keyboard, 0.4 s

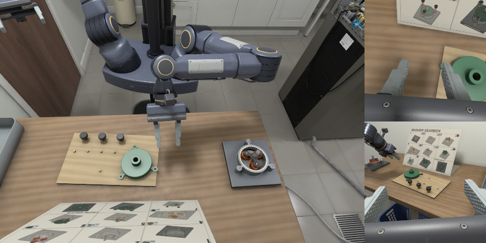R -521 411 669, 58 12 -81, -81 -4 -59, 110. L -16 558 306, 8 75 -65, -99 0 -12, 48. Base. Camera 1543, 4 82 57, 100 -5 0

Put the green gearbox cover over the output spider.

R> a1 L> a88 f16 s2 i1 e3
